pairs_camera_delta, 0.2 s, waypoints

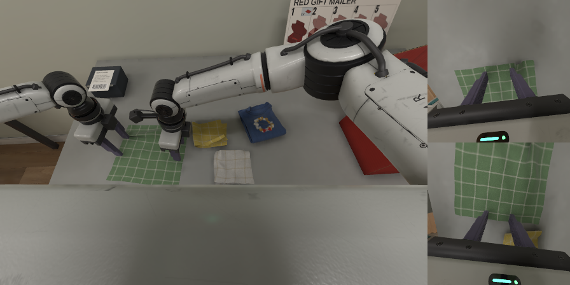R -121 24 594, -9 46 89, 9 -88 46, 54. L -325 6 603, 0 47 88, 10 -88 47, 58. Base. Head 0 62. Camera 565, 0 -47 -88

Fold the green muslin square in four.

R: position x=+0 y=+5 z=+9 rotation rx=+0.1 ry=+0.0 rz=+0.0 grip=+1 | L: position x=-1 y=+5 z=+9 rotation rx=+0.0 ry=+0.0 rz=+0.1 grip=-3 | base forward=+0 left=+0 turn_left=+0.0 | head pan=-0.1 tilt=-0.1
